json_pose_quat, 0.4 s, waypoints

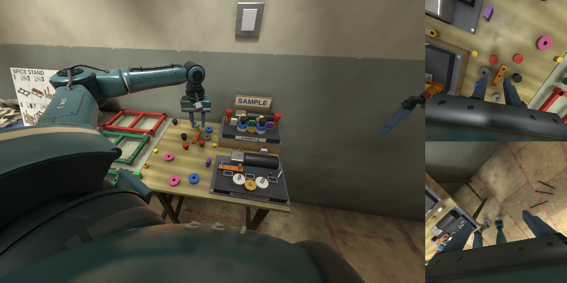R 546 -194 263, 0 0 -100, 0 -100 0, 110. L 458 382 112, 0 0 -100, -56 83 0, 32. Base. Camera 96 48 479, 59 42 -69, 58 -81 0
{"right": {"position": [0.546, -0.194, 0.263], "rotation": [0.000, -1.000, 0.000, 0.000], "gripper": 0.110}, "left": {"position": [0.458, 0.382, 0.112], "rotation": [0.002, 0.291, -0.957, 0.000], "gripper": 0.032}, "base": [0.000, 0.000, 0.000]}

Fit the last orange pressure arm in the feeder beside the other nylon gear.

{"left": {"position": [0.474, 0.415, 0.069], "rotation": [-0.001, 0.172, -0.985, 0.000]}}
